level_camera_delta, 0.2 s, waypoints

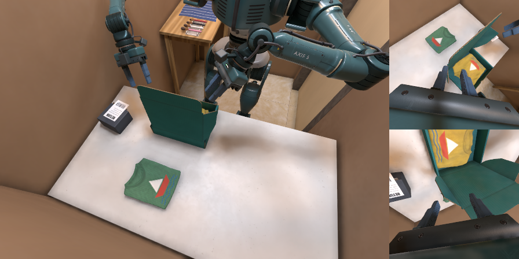R -239 536 525, 22 82 -53, 92 -35 -17, 71. L 34 471 400, -58 80 -18, -27 2 96, 30. Base. Camera 832, -4 87 49, 100 4 0

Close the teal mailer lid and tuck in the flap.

R501497498503499489507 L492490495500516499500 B500500500
